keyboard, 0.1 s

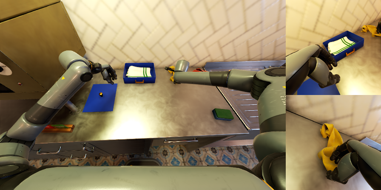R 268 532 574, 0 100 -1, 50 1 87, 30, tips 17 24 123, 26 70 124, 6 70 124, -13 40 67. L -178 389 424, 34 94 -4, -12 0 -99, 23, tips 16 -27 123, 25 -66 125, 6 -66 125, -14 -66 121. Base. Head 0 52. Camera 1466, 0 78 62, 100 0 0

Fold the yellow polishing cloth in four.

R> f7 L> x1
